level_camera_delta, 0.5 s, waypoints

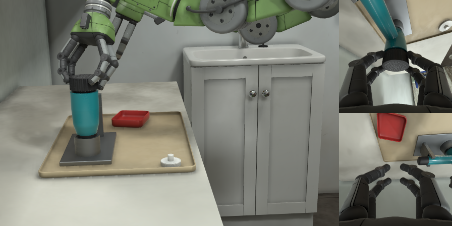R -151 179 1308, -44 90 -1, 2 0 -100, 21, tips 18 -19 146, 18 18 147, -18 18 147, -18 -18 147. L -188 209 1061, -17 87 -47, 94 0 -35, 45, tips 19 30 145, 18 -30 145, -18 -29 146, -18 30 146. Base. Camera 384, -1 26 97, 100 2 0

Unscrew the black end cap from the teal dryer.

R501500500500500500501t500500501i500500500m500500500r500500500 L501500500500499501509t500505500i500494501m500494500r500506500 B500500500
